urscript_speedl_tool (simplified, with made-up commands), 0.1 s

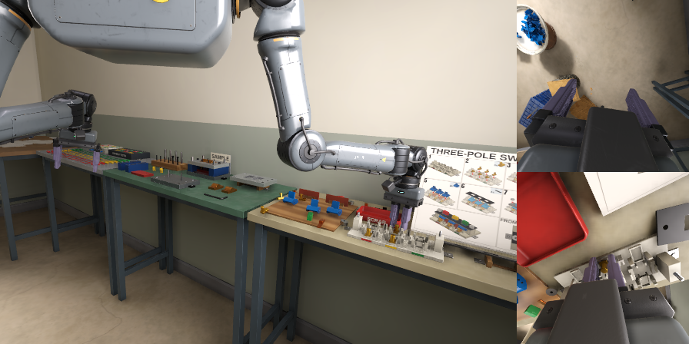R 445 305 768, 0 100 0, 67 0 -74, 20. L -591 193 872, -21 97 10, 90 15 41, 94. Base. Camera 334, 1 21 98, 100 -5 0

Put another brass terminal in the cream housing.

right: speedl(in_tool([0.000, -0.007, -0.082, -0.01, 0.01, -0.05]), a=5)
right: rq_move(171)
left: speedl(in_tool([0.000, 0.000, 0.000, 0.00, 0.00, 0.00]), a=5)
left: rq_move(0)
set_base([0.000, 0.000, 0.00])
